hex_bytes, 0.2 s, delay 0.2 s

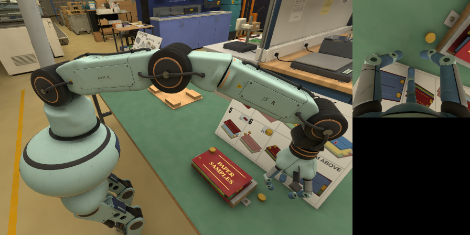R 310 485 313, -1 100 0, -49 0 87, 44, tips 0 -30 146, 26 15 146, -26 15 147. Base. Camera 527, -1 58 82, 100 2 0

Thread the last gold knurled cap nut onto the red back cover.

8DB82A82A800800800B05800800800800800800800800800800800800
